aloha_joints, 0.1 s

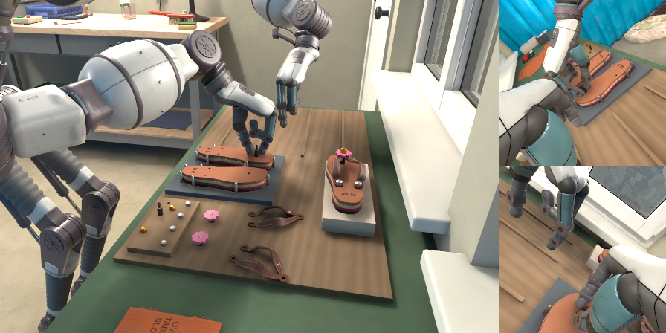R joints 82 44 -68 118 -151 78 -118, 700 -87 68, 6 0 -100, 99 13 6, 0, tips 20 45 153, 26 70 155, 9 56 79. L joints 116 38 -102 86 123 -54 -64, 752 67 101, 1 -1 -100, 13 99 -1, 47, tips 21 -12 154, 21 -104 155, 9 -54 93. Torso joints 414. Base. Camera 879 -910 464, -21 86 -47, 97 23 0
[2.031, 0.662, -1.780, 1.501, 2.140, -0.949, -1.113, 0.40, 0.021, -0.012, 0.154, 0.021, -0.104, 0.155, 0.009, -0.054, 0.093, 1.427, 0.763, -1.185, 2.064, -2.632, 1.354, -2.061, 0.00, 0.020, 0.045, 0.153, 0.026, 0.070, 0.155, 0.009, 0.056, 0.079, 0.414, 0.000, 0.000, 0.000]

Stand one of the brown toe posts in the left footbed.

[2.031, 0.661, -1.780, 1.500, 2.140, -0.949, -1.113, 0.40, 0.021, -0.011, 0.154, 0.022, -0.104, 0.155, 0.009, -0.054, 0.093, 1.425, 0.763, -1.186, 2.061, -2.633, 1.352, -2.061, 0.00, 0.021, 0.043, 0.153, 0.026, 0.073, 0.155, 0.009, 0.056, 0.079, 0.414, 0.000, 0.000, 0.000]
